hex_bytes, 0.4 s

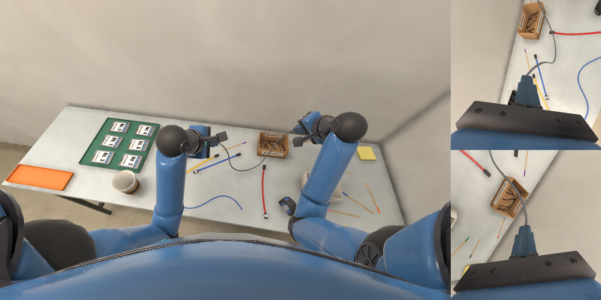R 266 527 406, -14 79 60, -61 -54 57, 0. L -42 528 344, 36 79 49, -4 54 -84, 0. Base. Camera 1596, 0 86 51, 100 0 0

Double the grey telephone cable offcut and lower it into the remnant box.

6CAA1A6C16787AE601FFDB0E54C7DB8ED8FFCC4FFF800800800
